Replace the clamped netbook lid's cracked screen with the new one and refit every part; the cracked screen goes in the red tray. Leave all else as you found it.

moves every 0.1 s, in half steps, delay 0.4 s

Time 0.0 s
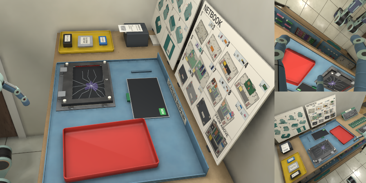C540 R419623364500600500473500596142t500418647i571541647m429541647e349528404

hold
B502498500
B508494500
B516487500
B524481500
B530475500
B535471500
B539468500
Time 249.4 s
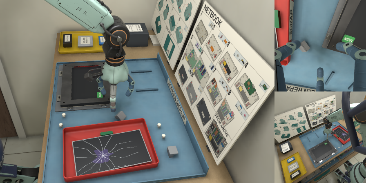C540 R493651418500600501505499600085t500443647i540523646m458524647e426539395

R580500435500518500500t500512488i494497499m509495498
R581504437499518498500t500513490i495497499m505497499
R573514443499516498500t500510494m504497500
R561526451499514498500t500507498
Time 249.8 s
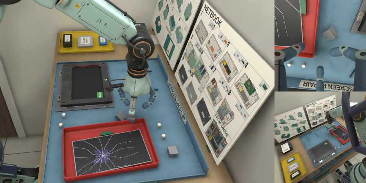C540 R511651403500600500519500598056t500455646i526515634m472516634e437546392

R538536468t500505499i499499500
R515538489499504498500t500505500
R501524502t500503500
R499510503t500505499i497498498m504498498
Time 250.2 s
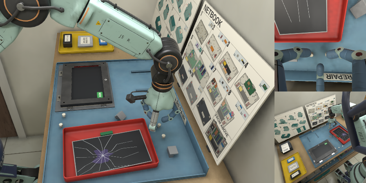C540 R528652390499600500531500595034t500471633i520511632m480511632e448556387

Rt500500499i499500500m501500500
Rt500504498i495497497m505497497
Rt500504501i497499501m504498501
R497508499t500504501i497498501
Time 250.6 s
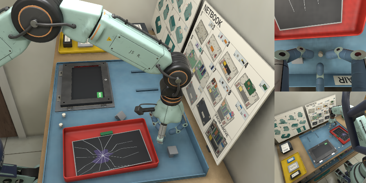C540 R533659386500600500536500593028t500477633i519511632m481510633e453562385

R499516498500498500500t500503501i498499502m503499501
R499514498t500504500i497498501m504498500
Rt500504500i496498500m504497500
Rt500504500i496498500m504497500
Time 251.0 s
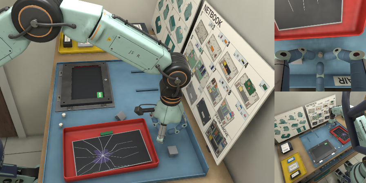C540 R533659386500600500535500593020t500481631i515509631m485508631e453562385

Rt500504500i495497500m504497500
Rt500504500m505498500
Rt500500499i499499499m502500499
Rt500502498i496498496m504498496
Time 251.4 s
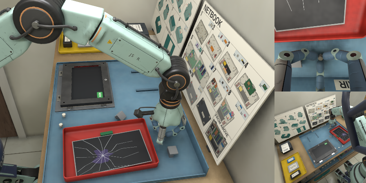C540 R533662386500600500535500594011t500486632i512507633m489506632e454563385

Ri495497495m505497495
Rt500503498i495498497
R500500500t500504497
R500494500t500505497i495497497
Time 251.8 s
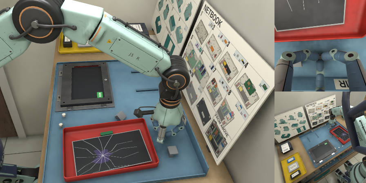C540 R533661386500600500535500594007t500488633i510506634m491505634e454563385

R500484500t500505496i494496495m506497496
R498468501
R490456507
R464460531
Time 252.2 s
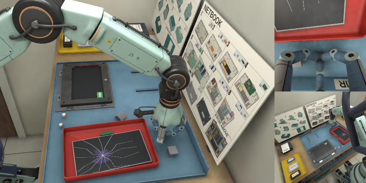C540 R533661386500600500535500594006t500487633i510506632m492504632e454563385

R436470555
R417482568
R413494573
R411500574
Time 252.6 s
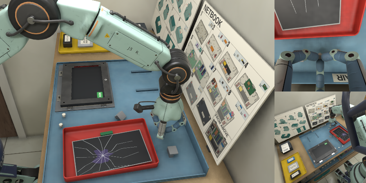C540 R532657386500600500535500594006t500487632i510506632m492504632e451560385

R411500574
R411500574
R411500574501498502500
R415500572
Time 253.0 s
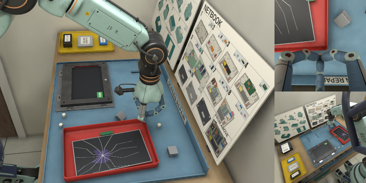C540 R516651400501600499535500594006t500487632i510506632m492504632e439548391

R423502566
R449516542
R477528517
R494524505
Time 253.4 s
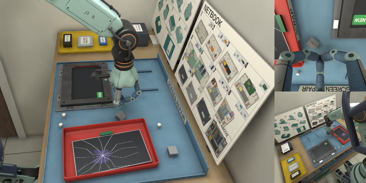C540 R496651416501600499534500594006t500487632i510506632m492504632e428540395

Rt500506496i494495495m505496496
hold
hold
R503502501
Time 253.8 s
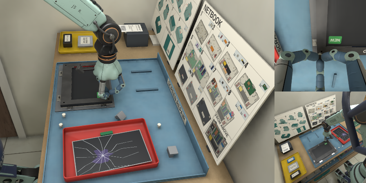C540 R485655426500600499534501594006t500487632i510506632m492504632e423538398

R502504504
R502506504
hold
R503504501
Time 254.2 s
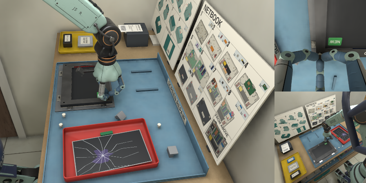C540 R484656426500600500534500594006t500487632i510506632m492504632e424538398

hold
R500504500
hold
R500504500i495494496m505496497
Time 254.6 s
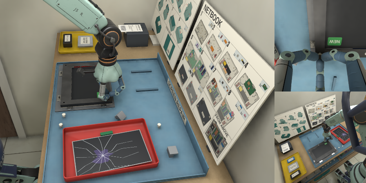C540 R485656426500600500534500594006t500487632i510506632m492504632e425539398

R500504500
hold
hold
R499506498t500511492i488490489m511492491
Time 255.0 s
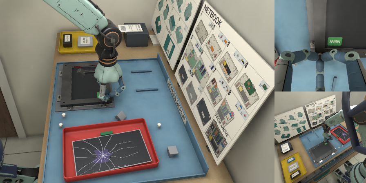C540 R485657426500600500534500594006t500487632i510506632m492504632e425539398

R499508498t500518485i480486479m520487480
R500510500t500521481i476484472m524485474
R500512500t500522481
R500514500i475483472
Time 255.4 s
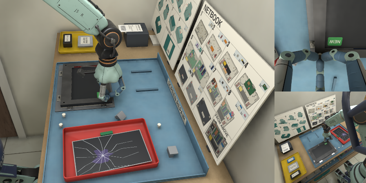C540 R485657426500600500534500594006t500487632i510506632m492504632e425539398

R500518500
R500520500
R497518499t500521482i474485471m526486471
R497512499
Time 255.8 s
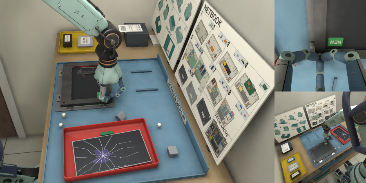C540 R485658426500600500534500594006t500488632i510506632m492504632e426539399

R497504499
R497502499
hold
hold
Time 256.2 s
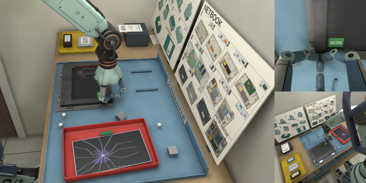C540 R485659426500600500534500594006t500488632i510506632m492505632e426540399

R500502500t500511492i485491487m515491487
R500500500t500499500i499500500m501500500
Rt500498500i502501500m498501500
Rt500496500i504502500m496502500
Rt500491500i509505500m490506500
Rt500493500i507504500
hold
